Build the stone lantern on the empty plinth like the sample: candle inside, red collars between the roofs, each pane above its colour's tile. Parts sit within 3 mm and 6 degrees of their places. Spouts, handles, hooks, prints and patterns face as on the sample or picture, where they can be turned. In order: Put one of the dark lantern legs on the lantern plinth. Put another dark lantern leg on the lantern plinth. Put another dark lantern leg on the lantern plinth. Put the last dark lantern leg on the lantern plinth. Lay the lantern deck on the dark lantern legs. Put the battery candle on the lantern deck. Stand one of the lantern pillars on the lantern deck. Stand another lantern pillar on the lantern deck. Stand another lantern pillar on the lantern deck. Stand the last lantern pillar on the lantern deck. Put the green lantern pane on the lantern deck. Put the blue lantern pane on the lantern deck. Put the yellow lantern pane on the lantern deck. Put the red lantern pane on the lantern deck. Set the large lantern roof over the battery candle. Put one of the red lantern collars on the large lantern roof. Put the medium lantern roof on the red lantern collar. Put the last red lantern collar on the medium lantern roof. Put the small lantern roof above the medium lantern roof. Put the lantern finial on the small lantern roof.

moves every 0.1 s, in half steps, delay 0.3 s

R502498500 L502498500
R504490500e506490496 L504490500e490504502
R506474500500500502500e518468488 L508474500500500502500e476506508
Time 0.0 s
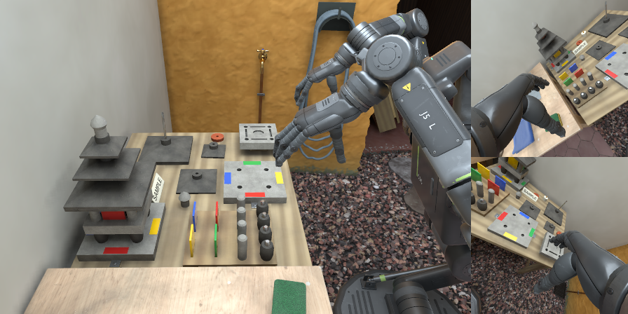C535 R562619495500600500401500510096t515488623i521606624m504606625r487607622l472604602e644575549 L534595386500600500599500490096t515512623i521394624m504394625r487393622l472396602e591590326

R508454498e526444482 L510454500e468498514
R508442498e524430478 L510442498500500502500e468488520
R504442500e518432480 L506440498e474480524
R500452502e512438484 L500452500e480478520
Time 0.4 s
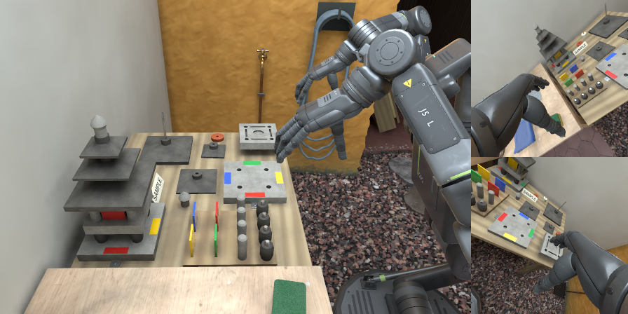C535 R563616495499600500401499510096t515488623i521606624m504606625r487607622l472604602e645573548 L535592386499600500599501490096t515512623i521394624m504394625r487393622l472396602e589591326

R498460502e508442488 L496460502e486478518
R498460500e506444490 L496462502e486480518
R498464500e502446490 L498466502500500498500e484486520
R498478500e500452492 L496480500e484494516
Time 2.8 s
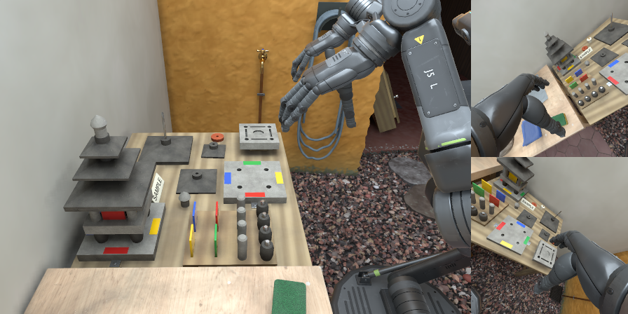C535 R558599496499600501400499505096t515488623i521606624m504606625r487607622l472604602e642548547 L536576385500600501600500495096t515512623i521394624m504394625r487393622l472396602e583585337

B506490509
B506492509
B505494508
B504496507
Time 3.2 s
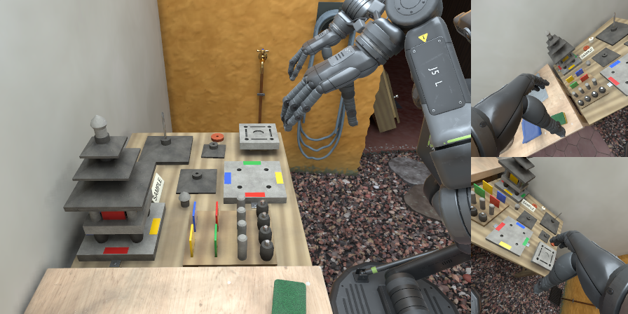C535 R556599497499600501400499503096t515488623i521606624m504606625r487607622l472604602e637549552 L536575386499600501600501498096t515512623i521394624m504394625r487393622l472396602e583584341

B502498506
hold
hold
hold
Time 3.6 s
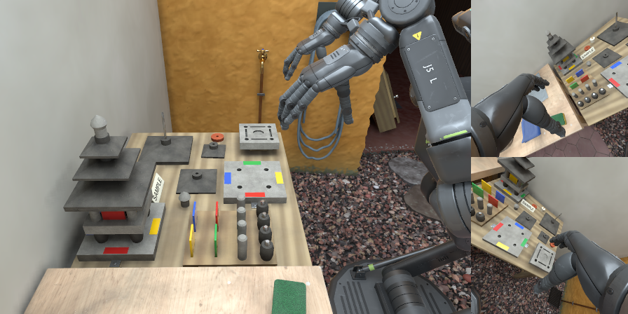C535 R552599500500600501400500501096t515488623i521606624m504606625r487607622l472604602e632550556 L535576388500600500600500499096t515512623i521394624m504394625r487393622l472396602e581584345

hold
hold
hold
hold
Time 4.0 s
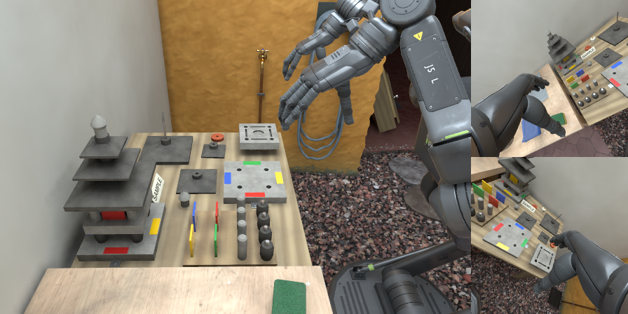C535 R552599499500600501400500501096t515488623i521606624m504606625r487607622l472604602e631550556 L535576387500600500600500500096t515512623i521394624m504394625r487393622l472396602e582584345

hold
hold
hold
hold
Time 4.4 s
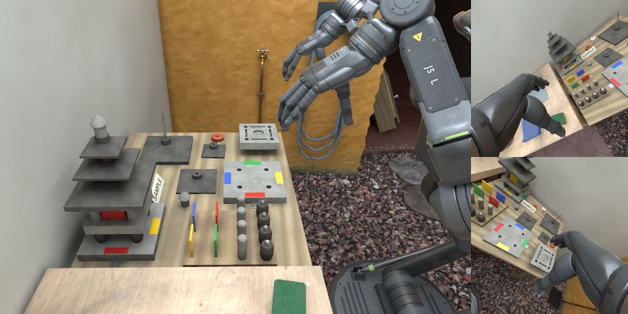C535 R552599499500600501400500501096t515488623i521606624m504606625r487607622l472604602e631551556 L535576387500600500600500500096t515512623i521394624m504394625r487393622l472396602e582584345

R496506504500500500500 L496502504500500500500
hold
L496502502
hold
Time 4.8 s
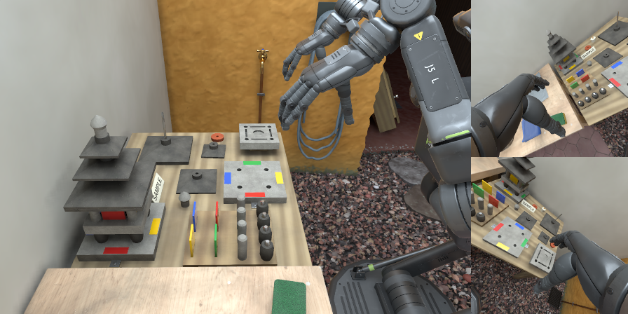C535 R552599499500600501400500501096t515488623i521606624m504606625r487607622l472604602e631551556 L535576387500600500600500500096t515512623i521394624m504394625r487393622l472396602e582584345

R496500502
hold
hold
hold
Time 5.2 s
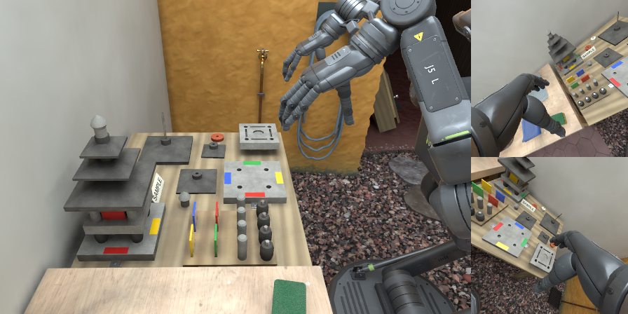C535 R552600500500600501400500501096t515488623i521606624m504606625r487607622l472604602e631551556 L535576387499600500600501500096t515512623i521394624m504394625r487393622l472396602e582584345

hold
hold
R498506506500500500500 L496502504
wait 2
R496500500
hold
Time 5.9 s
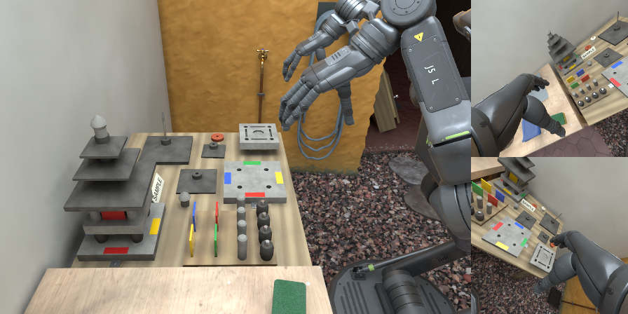C535 R552600500499600501400499501096t515488623i521606624m504606625r487607622l472604602e631551556 L536576387499600500600501500096t515512623i521394624m504394625r487393622l472396602e582584345

hold
B504503500
B514512500
L492502500500500500500 B526521500
B532525499
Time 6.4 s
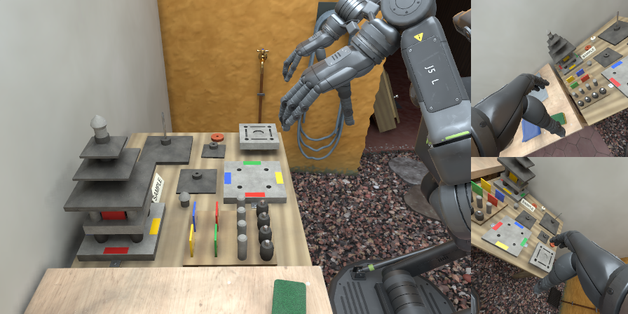C535 R552600500499600501400499501096t515488623i521606624m504606625r487607622l472604602e631551557 L536576387499600500600501500096t515512623i521394624m504394625r487393622l472396602e582584345

B527520495
B518508490
B505500497
B496495504
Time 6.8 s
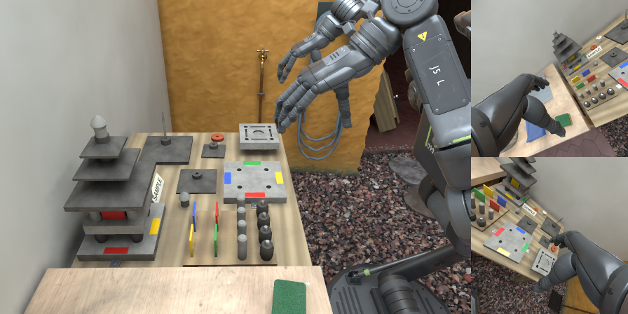C535 R543601492499600500400499499096t515488623i521606624m504606625r487607622l472604602e619550546 L529576379498600499600502502096t515512623i521394624m504394625r487393622l472396602e575585335

B493495506
R496498494 B497494509
B502493512
B504493511
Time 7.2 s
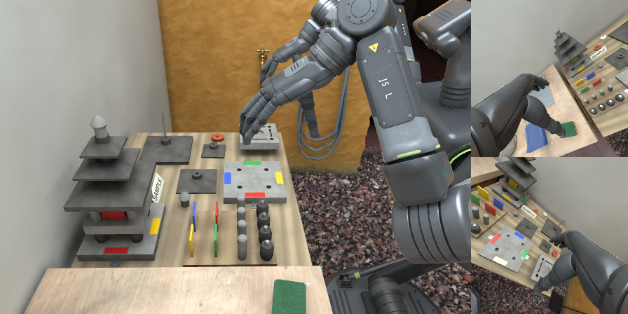C535 R538601492500600500400500501096t515488623i521606624m504606625r487607622l472604602e622549546 L521576379499600500600501500096t515512623i521394624m504394625r487393622l472396602e571584331

B504493510
B503495506
hold
hold
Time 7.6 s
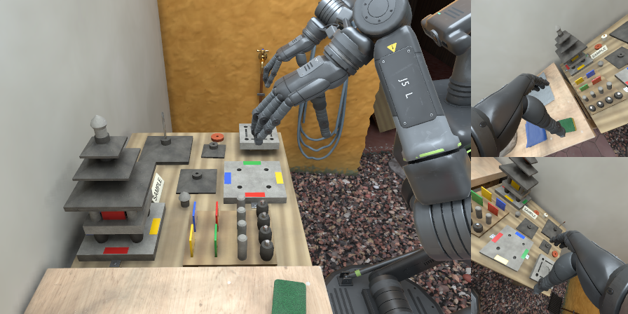C535 R535601490500600501400500498096t515488623i521606624m504606625r487607622l472604602e617548547 L522577377500600500600500503096t515512623i521394624m504394625r487393622l472396602e574585332

hold
hold
hold
hold
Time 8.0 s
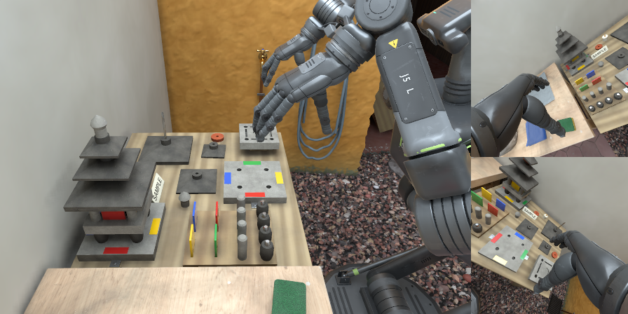C535 R536601492499600501400499497096t515488623i521606624m504606625r487607622l472604602e616549548 L523576378499600500600501504096t515512623i521394624m504394625r487393622l472396602e575585332

hold
hold
hold
hold
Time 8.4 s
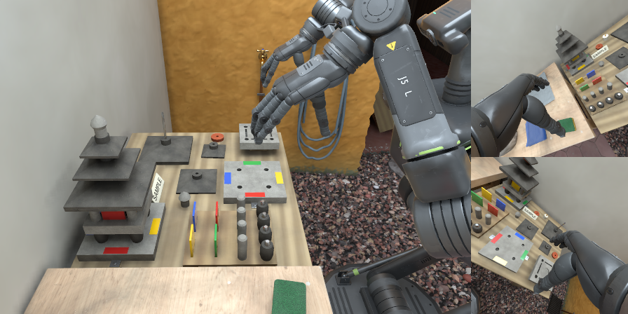C535 R535601491500600501400500497096t515488623i521606624m504606625r487607622l472604602e616549548 L523577378499600500600501504096t515512623i521394624m504394625r487393622l472396602e575585332

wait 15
B507505500
B519514500
B532523500
B540529500
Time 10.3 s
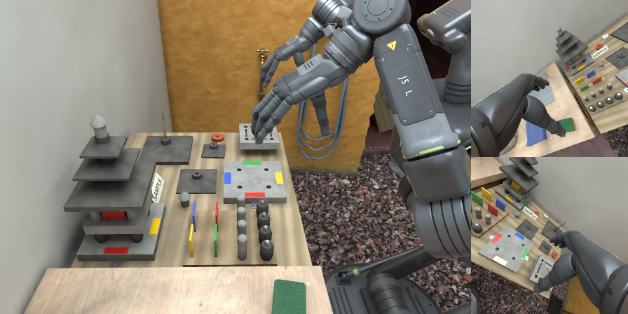C535 R535601491500600501400500497096t515488623i521606624m504606625r487607622l472604602e616549548 L523576378499600500600501504096t515512623i521394624m504394625r487393622l472396602e575585332

B540529500
B534525500
B520515500
B506503502
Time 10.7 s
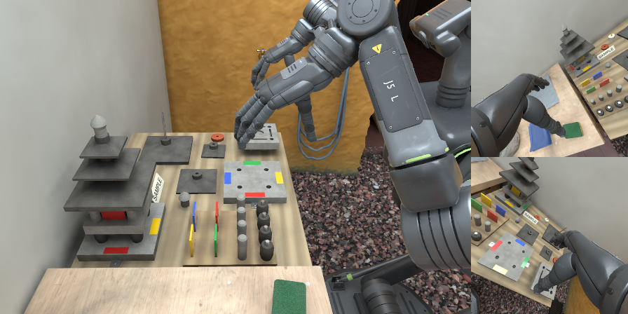C535 R525601483499600501400499497096t515488623i521606624m504606625r487607622l472604602e604548539 L513576370499600500600501504096t515512623i521394624m504394625r487393622l472396602e564585324

B498490508
B496478517
B496467527
B496457535
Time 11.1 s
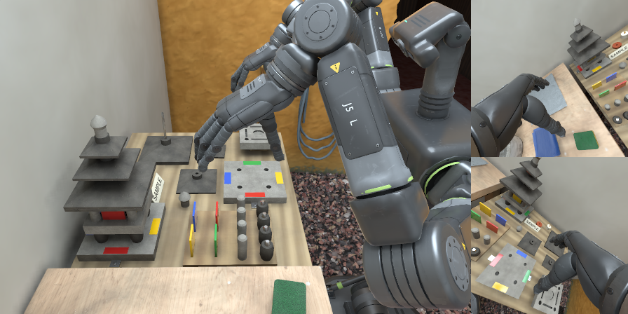C535 R514601474500600501400500497096t515488623i521606624m504606625r487607622l472604602e596549533 L501577361500600500600500504096t515512623i521394624m504394625r487393622l472396602e555584316

B497448543
B497442549
B496436554
B493432553
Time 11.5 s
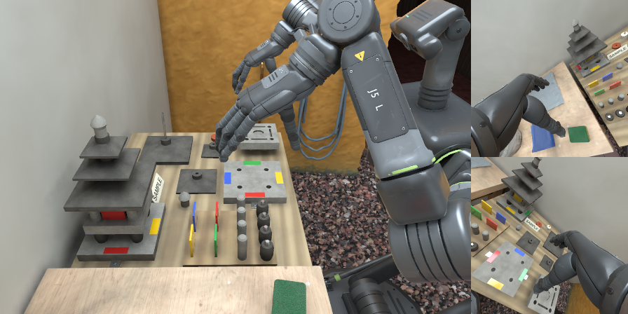C535 R513601480500600501401500490096t515488623i521606624m504606625r487607622l472604602e589549543 L509577366499600500599501511096t515512623i521394624m504394625r487393622l472396602e563585325

B489428552
B489432550
B495442552
B499449548
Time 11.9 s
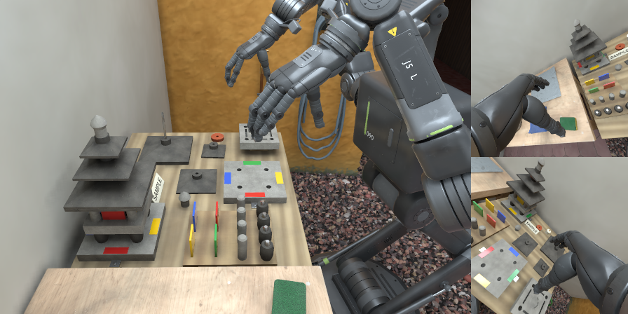C535 R508599491498600499403498475096t515488623i521606624m504606625r487607622l472604602e569547558 L521573378498600498597503526096t515512623i521394624m504394625r487393622l472396602e579585340

B499456540
B499464531
B499475521
B500487511
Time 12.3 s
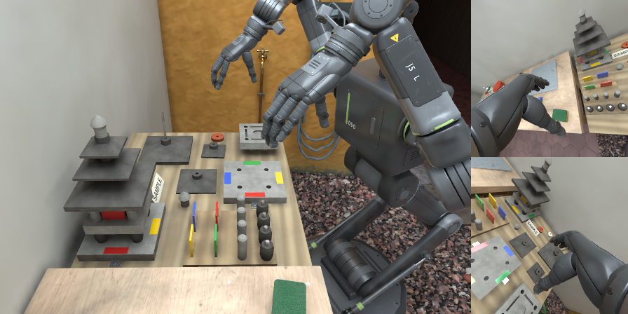C535 R499601495499600501408500461096t515488623i521606624m504606625r487607622l472604602e554548578 L527577384500600500592500539096t515512623i521394624m504394625r487393622l472396602e593585362

hold
hold
hold
hold
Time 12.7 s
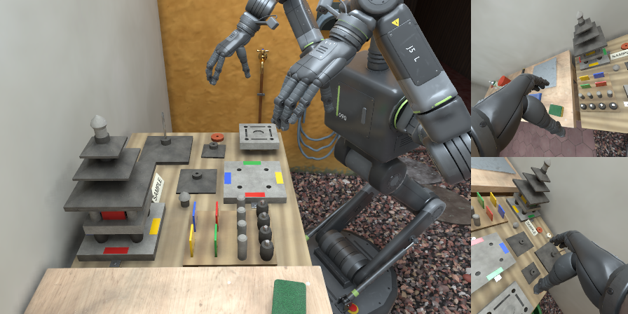C535 R494601501499600500411500455096t515488623i521606624m504606625r487607622l472604602e544548585 L530576393500600499589501545096t515512623i521394624m504394625r487393622l472396602e597585372

hold
hold
hold
hold
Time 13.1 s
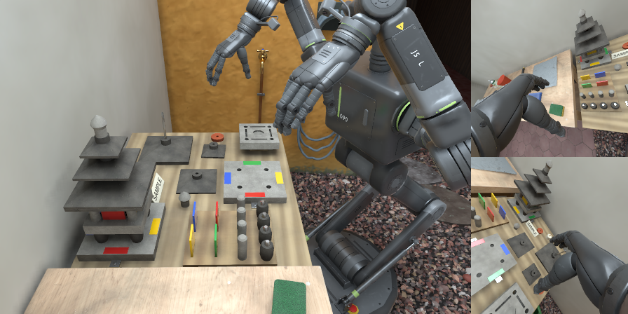C535 R495601499499600501411500455096t515488623i521606624m504606625r487607622l472604602e544549585 L531577391499600500589501545096t515512623i521394624m504394625r487393622l472396602e597585372

hold
R500498504
R498496508500502500500
R496492516498504502500
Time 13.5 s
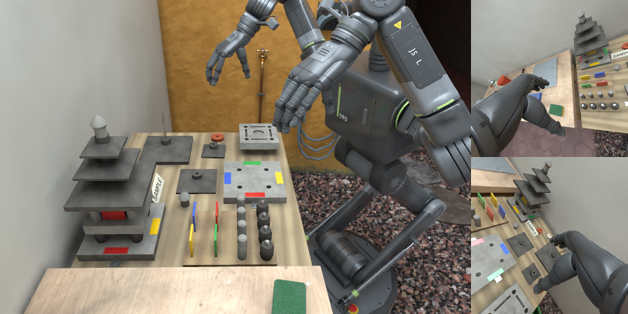C535 R495601500499600501411500455096t515488623i521606624m504606625r487607622l472604602e544549585 L531576392500600500589501545096t515512623i521394624m504394625r487393622l472396602e597585372

R494488524498506502500
R494484532498508502500e518504520
R490482538496512502500e524504522
R490480544494514504500e526510528
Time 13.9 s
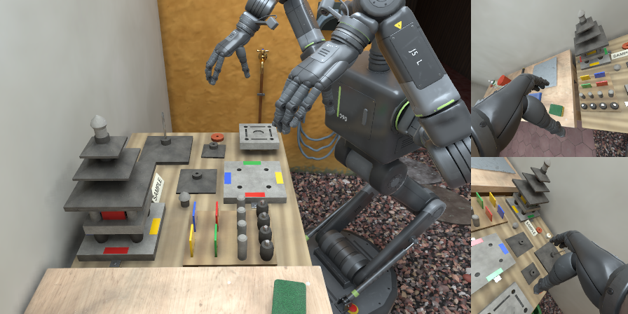C535 R494600501499600500410499457096t515488623i521606624m504606625r487607622l472604602e544549586 L531576392500600500589501545096t515512623i521394624m504394625r487393622l472396602e597585372

R488480552494514504500e526516534
R488480558494514504500e528518536
R490480564494516502500e530522540
R492480568492518502500e532528542
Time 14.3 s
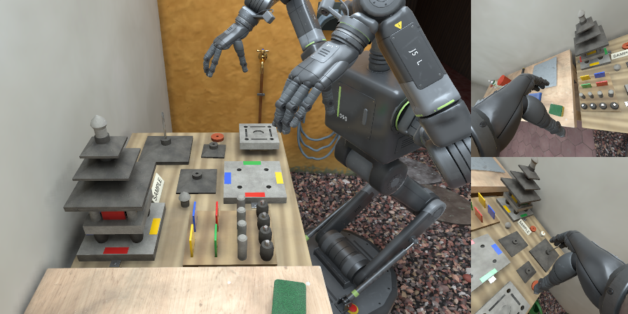C535 R492597508497600497407496463096t515488623i521606624m504606625r487607622l472604602e548551591 L531577392500600500589501545096t515512623i521394624m504394625r487393622l472396602e597585372

R492482570490518502500e532534544
R494486574488518500500e532538546
R496490574488518500500e530542546
R500496574488518498500e528548546
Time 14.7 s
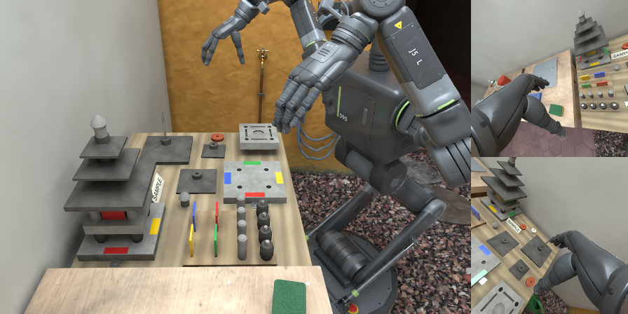C535 R489593520495600492404493474096t515488623i521606624m504606625r487607622l472604602e554555599 L531576392499600500589501545096t515512623i521394624m504394625r487393622l472396602e597585372

R502502570486516498500e524554542
R502506564486514496500
R502512558484512494500
R504516552484510494500
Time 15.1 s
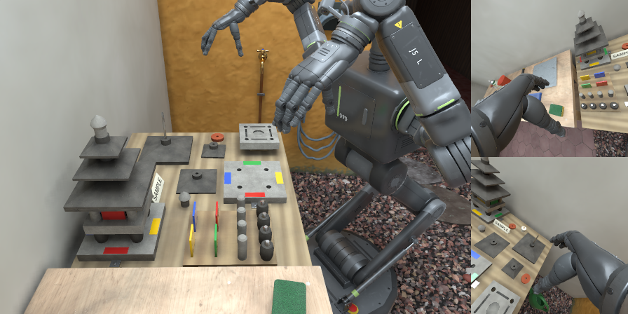C535 R488592535494599484401492487096t515488623i521606624m504606625r487607622l472604602e560564609 L531576392499600500589501545096t515512623i521394624m504394625r487393622l472396602e597585372

R504520544486508494500e502568530
R504524534486504492500e494570526
R502528522486500492500e484570520
R502528512488498492500e480568516
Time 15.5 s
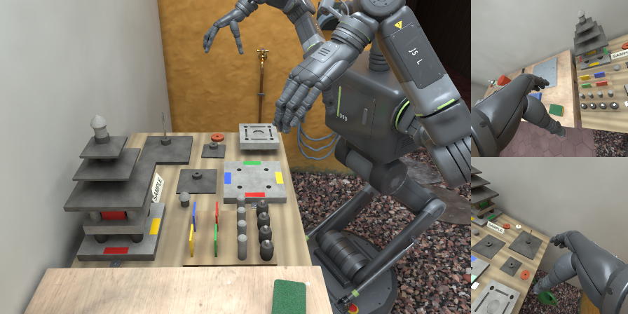C535 R489594547495596473400494497096t515488623i521606624m504606625r487607622l472604602e563577617 L531576392499600500589501545096t515512623i521394624m504394625r487393622l472396602e597585372

R502526504490496492500e472564510
R502524494490494492500e466560504
R500522484492492494500e460554498
R500520476496488494500e452552494
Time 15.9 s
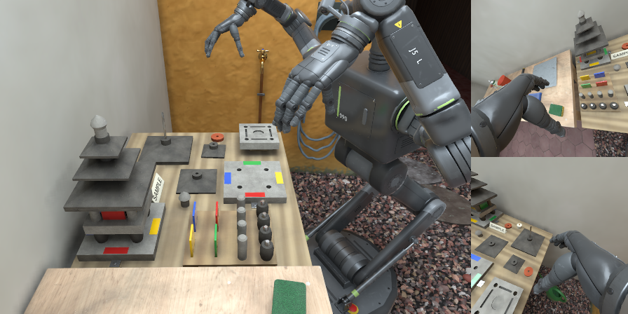C535 R489600552500593463400499498096t515488623i521606624m504606625r487607622l472604602e561592622 L531576392499600500589501545096t515512623i521394624m504394625r487393622l472396602e597585372

R502516470498486494500e452540490
R502510466500486496500e450530486
R504506464504486498500e450522484
R504500460506486500500e448514482
